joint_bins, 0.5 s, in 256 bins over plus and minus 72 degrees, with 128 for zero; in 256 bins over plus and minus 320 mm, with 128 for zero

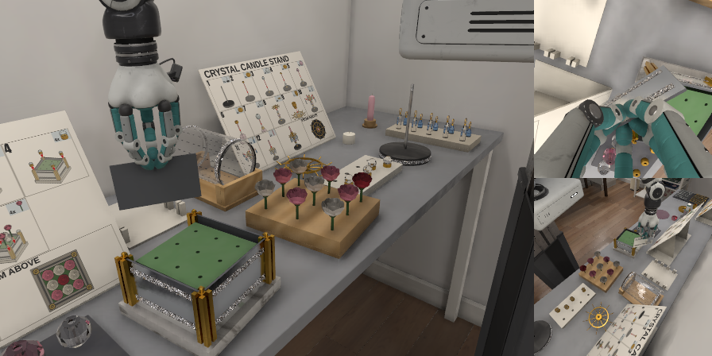R joints -25 43 105 0 31 -105, 528 220 198, 0 -1 -100, -65 76 0, 8, tips 0 -7 145, 12 -2 148, 8 12 146, -7 12 147, -12 -3 147. Torso joints 880. Base. Camera 109 699 431, 38 -83 -41, -91 -40 -3

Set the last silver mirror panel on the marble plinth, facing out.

116 128 130 128 126 79 0 128 127 128 128 128 128 128 128 128 128 128 128 128 128 128 128 128 128 128
